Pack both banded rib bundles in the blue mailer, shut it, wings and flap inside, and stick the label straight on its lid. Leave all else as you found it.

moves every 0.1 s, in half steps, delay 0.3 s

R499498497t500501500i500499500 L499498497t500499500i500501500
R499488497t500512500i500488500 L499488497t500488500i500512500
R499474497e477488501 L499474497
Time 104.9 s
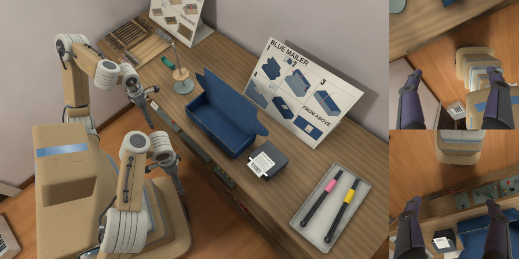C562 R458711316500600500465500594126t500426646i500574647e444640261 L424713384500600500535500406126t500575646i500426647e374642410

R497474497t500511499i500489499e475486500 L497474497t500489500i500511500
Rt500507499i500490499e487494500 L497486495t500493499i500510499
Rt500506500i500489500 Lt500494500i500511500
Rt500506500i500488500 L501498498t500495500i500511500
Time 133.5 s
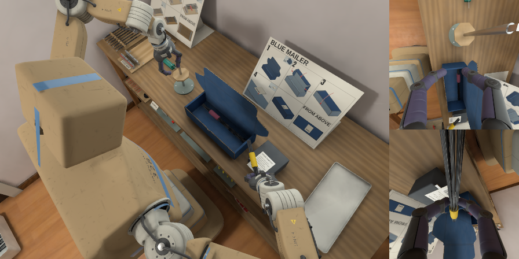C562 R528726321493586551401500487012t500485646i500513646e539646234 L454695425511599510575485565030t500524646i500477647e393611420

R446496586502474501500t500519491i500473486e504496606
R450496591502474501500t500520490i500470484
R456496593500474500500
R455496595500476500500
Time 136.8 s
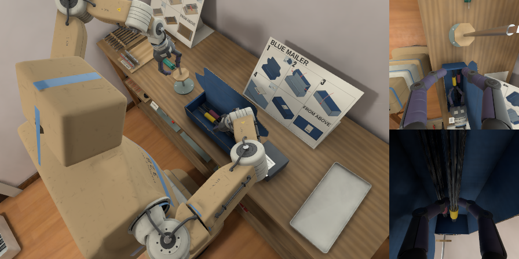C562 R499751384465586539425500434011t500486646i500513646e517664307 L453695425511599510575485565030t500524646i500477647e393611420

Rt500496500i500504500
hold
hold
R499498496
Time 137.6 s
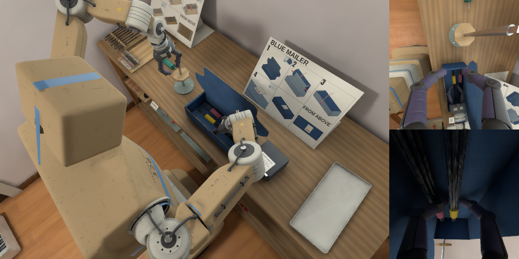C562 R499753384466586539425500434021t500481646i500518646e517664307 L453695425511599510575485565030t500524646i500477647e393611420

R497442495t500495500i500504500 L565500514
R500422494t500496500 L581500517
R496408492500500500500i500504500 L581500517503500499500
R492398491 L575498515
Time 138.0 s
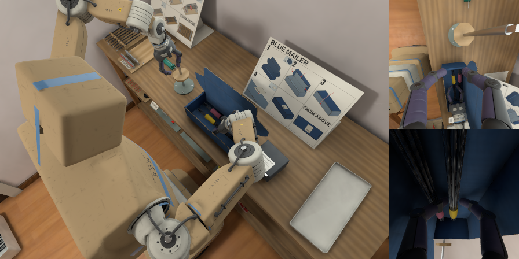C562 R499749384466586539425500434022t500480646i500518646e519661305 L458695427511599510575485565030t500524646i500477647e400611418

R492392491497500497500 L567498515
R496392492494500494500 L544498508
R499390496493500489500e484412505 L522498503
R499390496492500487500e472412510
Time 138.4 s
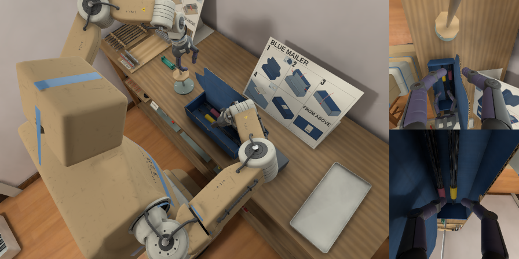C562 R498730383467586539425501434029t500477646i500522646e524647302 L474695430511599510575486565030t500524646i500477647e415614412

R502394494490500486500 L498498499
R509400492489500488500 L499498497501500498500
R516410488490502486500 L499498497
R526422485490502486500
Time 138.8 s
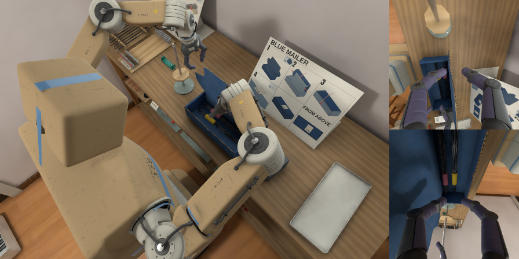C562 R498710382473589536424504435030t500477646i500523646e522633302 L479696431511599510575485565030t500524646i500477647e418616410

R536432478490502486500
R549448471492500487500
R561460467492500487500
R573476460490502486500
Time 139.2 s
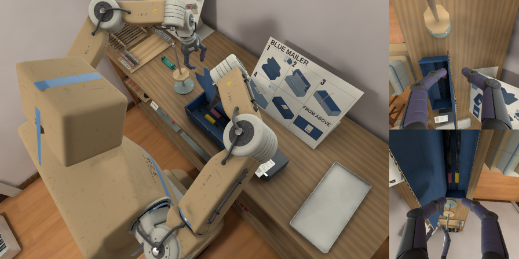C562 R503690379484595528424506435030t500477646i500523646e513616303 L479696432512599510575485565030t500524646i500477647e418616410

R583486455490502484500
R588494454490500484500
R588498454490500484500
R583508455492502485500
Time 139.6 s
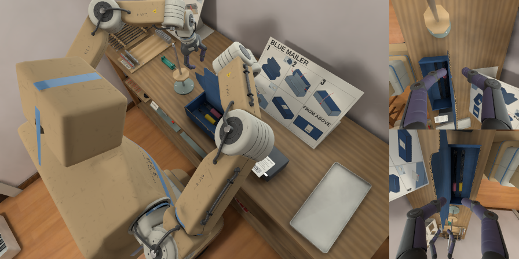C562 R518683372493597522424510435030t500477646i500523646e512611300 L479696432512599510575484565030t500524646i500477647e418616410

R571522460492502485500
R551548470490502484500
R528566484492502487500
R509550492494500492500
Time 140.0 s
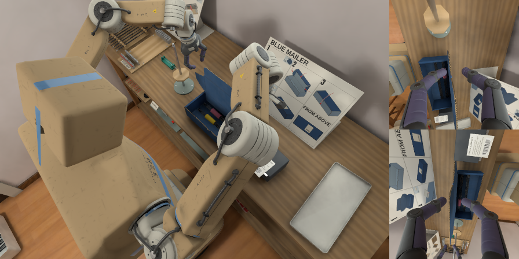C562 R536684362504599516425513435030t500477646i500523646e514611298 L479696432512599510574484565030t500524646i500477647e418616410

R502522494497500495500
R499506496
hold
hold
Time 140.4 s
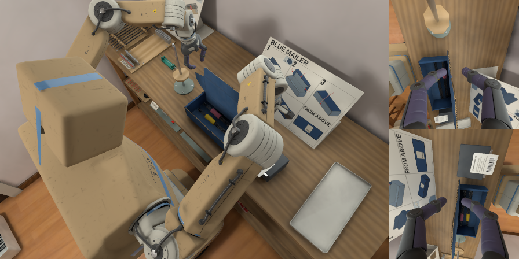C562 R542695359511599510426515434030t500477646i500523646e516616300 L479696432512599510575485565030t500524646i500477647e418615410

hold
hold
R497498497 L497498495
R495498496
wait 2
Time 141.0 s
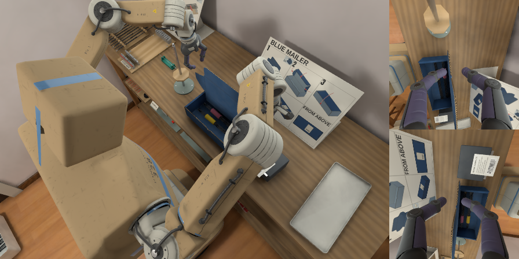C562 R543695359512599510426516435030t500477646i500523646e516616300 L479696432512599510575484565030t500524646i500477647e418615410

hold
R501528498493500508500 L499526497493498508500
R500556500487500515500 L500556500487498515500
R501570503486500517500 L502568501484500516500
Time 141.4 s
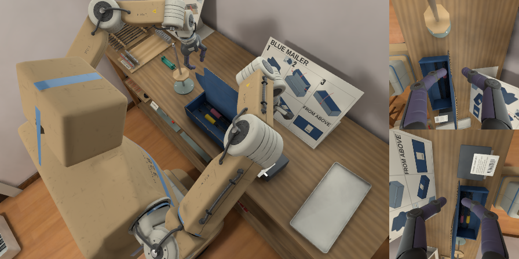C562 R542695359512599510426516435030t500477646i500523646e516616300 L479696431512599510575484565030t500524646i500477647e418615410

R500562500489500513500 L500560500488500513500
R497550497494500506500 L497550495
R495538494 L497538495
R495524494 L495522496
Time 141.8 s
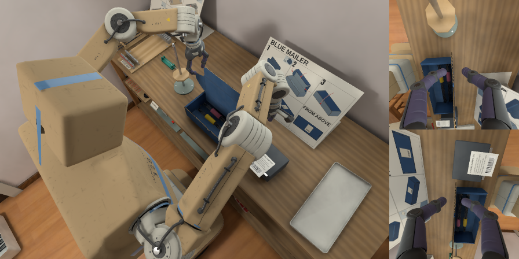C562 R543709360500600501425501434030t500477646i500523646e512629310 L479709432500600500575499566030t500524646i500477647e429626406

R497508495
hold
Rt500504500i500496500 Lt500494500i500505500
hold
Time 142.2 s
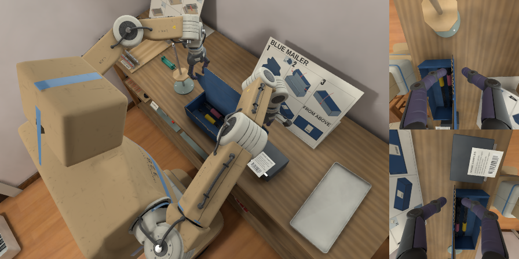C562 R542714360500600500425500434030t500477646i500523646e512633311 L479714432500600500575500566030t500524646i500477647e429630407

Rt500504500i500496500 Lt500494500i500505500
Rt500504500i500496500 Lt500494500i500505500
Rt500504500i500496500 Lt500494500i500505500
Rt500504500i500496500 Lt500494500i500505500
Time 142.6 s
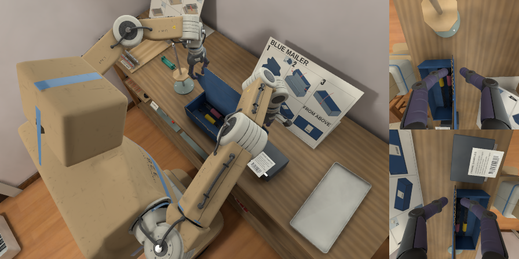C562 R543714360500600500425500434023t500480646i500520646e512633311 L479714432500600500575500566021t500519646i500481647e429630407

Rt500504500i500496500 Lt500494500i500505500
Rt500504500i500496500 Lt500494500i500505500
Rt500504500i500496500 Lt500494500i500505500
Rt500504500i500495500 Li500505500
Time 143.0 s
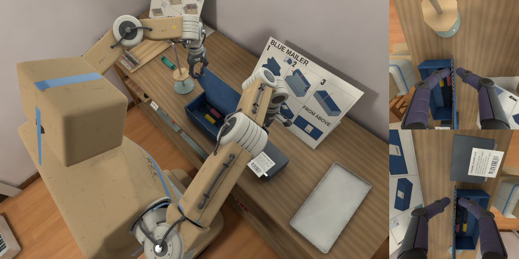C562 R543714360500600500425500434015t500485646i500516646e512633311 L479714432500600500575500566009t500512646i500486647e429630407

Rt500504500i500495500 Lt500497498i500505498
Rt500504500i500495500 Lt500486492i500521489
Rt500504500i500495500 Lt500476484i500535476
Ri500499500 L497498497t500471480i500540469
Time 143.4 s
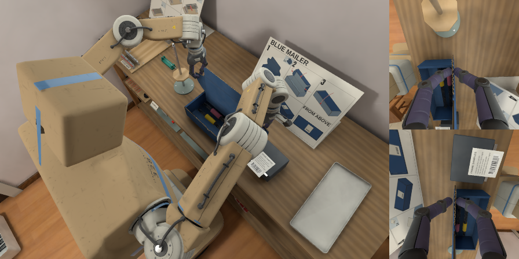C562 R543714360500600500425500434005t500489646i500511647e512633311 L479714432500600500575500566000t500506647i500489647e429630407

Rt500510495i500483492 Li500539471
Rt500521487i500468479 Lt500473482i500539471
Rt500528480i500458467
Rt500527482i500460469
Rt500527482i500459469
hold
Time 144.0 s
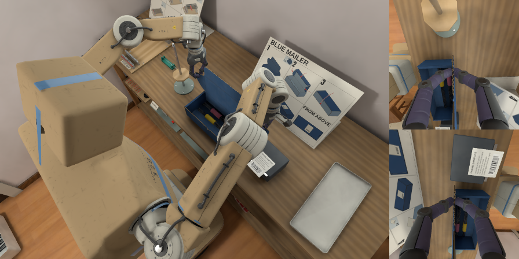C562 R543714360500600500425500434000t500494645i500507646e512633311 L479714432500600500575500566000t500504645i500492645e430630407

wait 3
L495496496
R496496492
hold
hold
R497498495
